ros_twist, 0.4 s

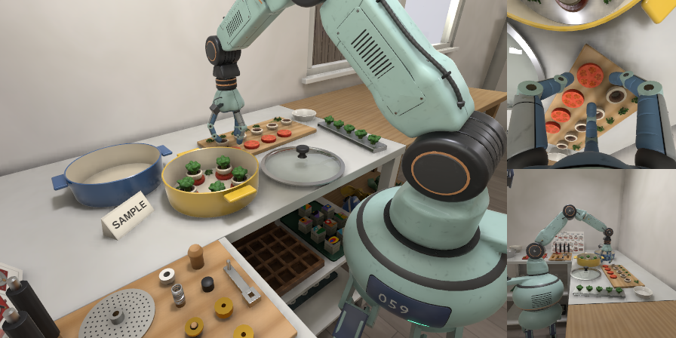R -128 -554 71, -1 0 -100, -24 -97 0, 60, tips 0 -38 146, 33 19 146, -33 19 146. Base. Camera 481 -28 395, -71 -52 -48, -57 82 -4

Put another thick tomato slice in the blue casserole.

twist: {linear: {x: 0.000, y: 0.006, z: -0.080}, angular: {x: -0.02, y: -0.02, z: -0.02}}
gripper: {position: 0.055}
thumb: {thumb_x: 0.000, thumb_y: 0.013, thumb_z: 0.000}
index: {index_x: -0.011, index_y: -0.005, index_z: 0.000}
middle: {middle_x: 0.011, middle_y: -0.004, middle_z: 0.000}
cmd_vel: {linear: {x: 0.000, y: 0.000}, angular: {z: 0.000}}
